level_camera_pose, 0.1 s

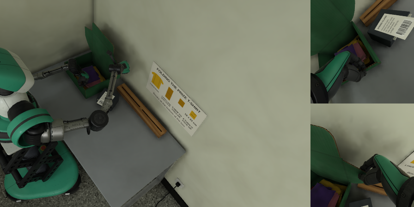R 7 1265 1087, -29 87 40, 80 0 60, 0, tips 15 40 124, 21 52 125, 4 53 124, -13 53 122, -28 50 109. L -234 1439 1036, -24 95 -20, -72 -31 -62, 0, tips 16 -40 123, 21 -53 125, 4 -55 125, -13 -55 122, -27 -53 109. Base. Camera 1534, 16 82 54, 98 -19 0
R502816522471587540580500560000t500500500i500500500m500500500r500500500l500500500 L441860509476595480428469438000t500500500i500500500m500500500r500500500l500500500 B500500500

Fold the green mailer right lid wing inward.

R501816522472587540582500558000t503523489i499488495m501495498r501496498 L441860509476595479428468438000t502483493i499510496m500503499r500501500
